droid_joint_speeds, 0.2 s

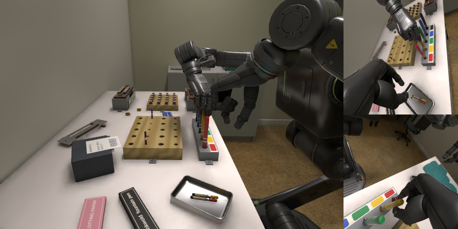R joints 99 28 -81 99 119 -74 -49, 411 4 142, 0 0 -100, -48 88 0, 8, tips 15 30 124, 15 63 126, 6 43 74, -10 40 66, -21 39 60. L joints 82 74 -42 125 106 -81 -2, 388 244 222, 0 0 -100, -58 81 0, 6, tips 15 -32 124, 16 -62 125, 6 -44 74, -10 -40 66, -21 -39 59. Torso joints 179. Base. Camera 522 641 402, 1 -92 -39, -100 -1 1

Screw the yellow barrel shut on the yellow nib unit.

[-0.07, -0.64, 0.04, -0.84, 0.35, -1.25, -1.90, 0.92, 0.000, 0.000, 0.000, 0.000, 0.000, 0.000, 0.000, 0.000, 0.000, 0.000, 0.000, 0.000, 0.000, 0.000, 0.000, -0.05, 0.01, -0.02, 0.01, -0.02, 0.04, -0.02, 0.94, 0.000, 0.000, 0.000, 0.000, 0.000, 0.000, 0.000, 0.000, 0.000, 0.000, 0.000, 0.000, 0.000, 0.000, 0.000, 0.012, 0.000, 0.000, 0.00]
